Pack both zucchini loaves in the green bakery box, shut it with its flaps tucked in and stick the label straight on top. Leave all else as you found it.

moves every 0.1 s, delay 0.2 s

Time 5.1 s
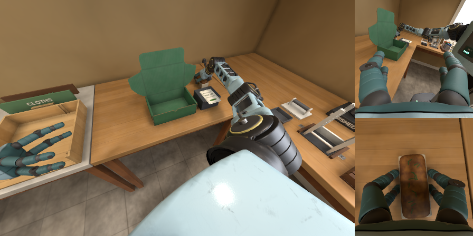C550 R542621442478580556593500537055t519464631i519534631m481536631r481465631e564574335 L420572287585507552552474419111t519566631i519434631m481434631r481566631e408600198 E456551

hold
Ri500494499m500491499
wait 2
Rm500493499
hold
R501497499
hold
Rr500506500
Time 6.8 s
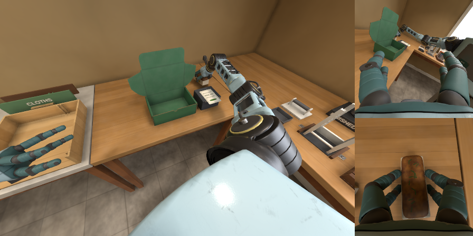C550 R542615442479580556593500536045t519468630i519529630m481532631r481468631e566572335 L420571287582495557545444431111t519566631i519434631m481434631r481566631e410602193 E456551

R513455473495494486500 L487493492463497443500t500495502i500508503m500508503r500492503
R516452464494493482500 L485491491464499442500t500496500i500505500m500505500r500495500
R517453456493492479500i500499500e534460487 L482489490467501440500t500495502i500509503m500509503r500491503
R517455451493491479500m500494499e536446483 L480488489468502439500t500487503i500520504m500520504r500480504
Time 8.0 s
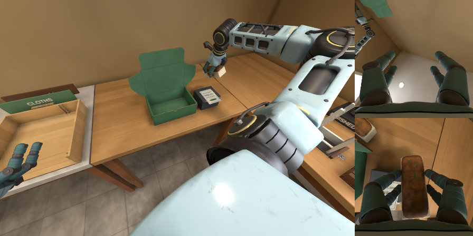C550 R548583402507590543576467556045t519468630i519529631m481532631r481468631e589526317 L399560281523454586403484518080t519549632i519453633m481453633r481547633e417600165 E456551

R461510451501502509500 L475498501484508434500t500491499i500506498m500506498r500494498
R455512456502502511500 L475502503485506433500t500491499i500508499m500507499r500492499
R451513462502503512500 L475507504485503433500t500489499i500510499m500510499r500490499
R449514467502504513500 L476511504485501433500t500494499i500510499m500510499r500490499
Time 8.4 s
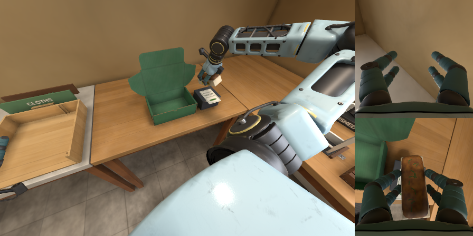C550 R536586386501589545579472555045t519468630i519529631m481532631r481468631e591522311 L390559282499462593420556522063t519540631i519461631m481461631r481539631e413593159 E456551

R447513472503505513500 L477516503484498433500t500485498i500523495m500524495r500477495
R446513476503506513500 L478521502484496434500t500495500i500504500m500505500r500496500
R444512479504506513500 L480525499483492434500t500499500i500501500m500501500r500498500
R443511482503506513500 L482527495482489435500t500502501i500494502m500493502r500506502
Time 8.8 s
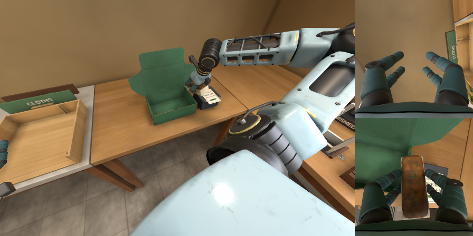C550 R520591377491587548585481550045t519468630i519529631m481532631r481468631e590526315 L382564284479487597481598509032t519526630i519478629m481479629r481522629e409586157 E456551

R444510486503506512500 L485527490482486435500
R447509490503506511500 L489526486481484436500
R452508493503506509500 L494521482481483436500
R455507495503506508500 L499516479480483437500i500499500
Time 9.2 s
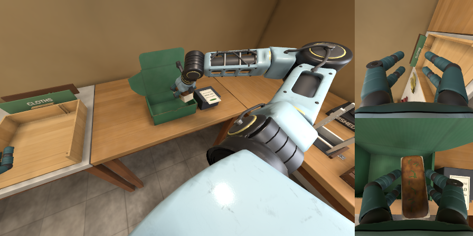C550 R501594372484584552589491544045t519468630i519529631m481532631r481468631e585544327 L376573282470525592551586493039t519529631i519473631m481472631r481527631e405583159 E456551

R459505496503506507500 L506507477480484439500
R462504495503505506500 L511499476481485443500
R467502496502504505500 L513493479484489454500
R473501497502503504500 L513490484488493465500
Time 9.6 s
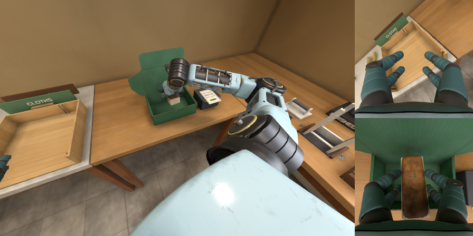C550 R488597371481581555593497537045t519468630i519529631m481532631r481468631e573570333 L377578275485560579595532494040t519528631i519472631m481472631r481528631e400580165 E456551

R483500498501502503500 L509492490492497479500
hold
hold
L502499499
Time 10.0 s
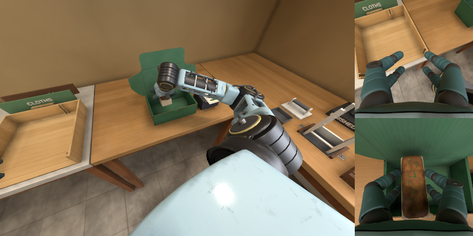C550 R481597371480580557594500534045t519468630i519529631m481532631r481468631e565576335 L381576271500571571600501499040t519528631i519472631m481472631r481528631e397577169 E456551

hold
hold
hold
hold
R501500500 L501499498
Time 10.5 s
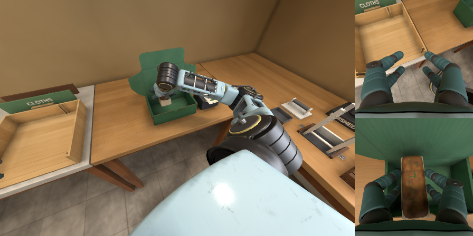C550 R481597371479580557594500534045t519468630i519529631m481532631r481468631e565576335 L381576271501571571600500499040t519528631i519472631m481472631r481528631e397577169 E456551

R502501500
hold
hold
hold
R501510498
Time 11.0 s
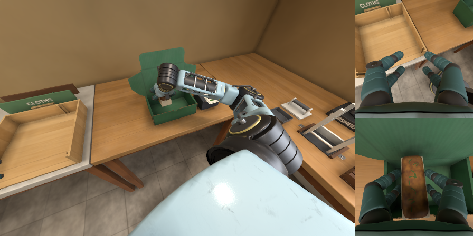C550 R481598371479580557594500534045t519468630i519529631m481532631r481468631e566576334 L381576270501571571600500499040t519528631i519472631m481472631r481528631e397577169 E456551

R501523497
R501536497
R501543498e507507493
R501542498
R501537499
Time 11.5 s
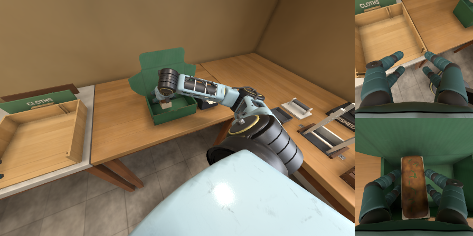C550 R481607371479580557594500534045t519468630i519529631m481532631r481468631e567578333 L381576270501571571600500499040t519528631i519472631m481472631r481528631e397577169 E456551

R501530498
R501524499m500496500r500505499
R501515499t500501500i500499500m500499500r500502500
Rt500499500i500501500m500501500r500499500
